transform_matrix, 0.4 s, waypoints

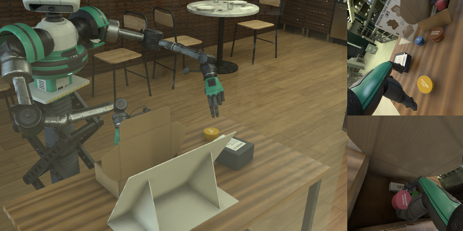R 513 -165 58, 0 0 -100, 70 -71 1, 48, tips 15 13 124, 24 76 125, 6 77 125, -10 43 56, -22 42 51. L 654 273 141, 17 11 -98, -53 85 1, 94, tips 15 8 124, 24 -102 125, 7 -101 125, -10 -40 66, -21 -39 59. Base. Camera 1285 -1187 888, -44 78 -44, 87 50 0
right matrix: 0.712 0.702 0.004 0.513 0.702 -0.712 -0.004 -0.165 0.000 0.005 -1.000 0.058; gripper: 0.048; thumb: 0.015 0.013 0.124; index: 0.024 0.076 0.125; middle: 0.006 0.077 0.125; ring: -0.010 0.043 0.056; little: -0.022 0.042 0.051
left matrix: -0.830 -0.531 0.171 0.654 -0.519 0.847 0.113 0.273 -0.205 0.005 -0.979 0.141; gripper: 0.094; thumb: 0.015 0.008 0.124; index: 0.024 -0.102 0.125; middle: 0.007 -0.101 0.125; ring: -0.010 -0.040 0.066; little: -0.021 -0.039 0.059
base: 0.000 0.000 0.000

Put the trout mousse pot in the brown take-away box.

right matrix: 0.712 0.702 0.007 0.513 0.702 -0.712 -0.002 -0.165 0.003 0.006 -1.000 0.044; gripper: 0.034; thumb: 0.016 0.024 0.123; index: 0.024 0.071 0.125; middle: 0.006 0.071 0.124; ring: -0.011 0.042 0.056
left matrix: -0.830 -0.531 0.171 0.654 -0.518 0.848 0.113 0.274 -0.205 0.005 -0.979 0.140; thumb: 0.015 0.007 0.125; index: 0.024 -0.101 0.126
base: -0.001 -0.001 -0.001
